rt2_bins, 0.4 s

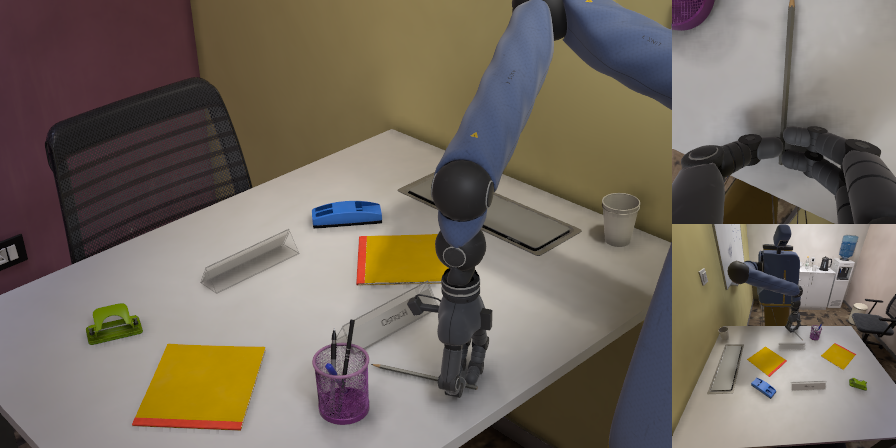R 474 121 755, -1 0 -100, 43 -90 -1, 0, tips 0 -13 159, 15 8 160, -15 8 160. Camera -449 1100 1827, 68 -54 -49, -65 -76 -6

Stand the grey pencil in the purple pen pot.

0 128 128 158 131 136 121 255 128 128 128 128 128 128 128 128 128
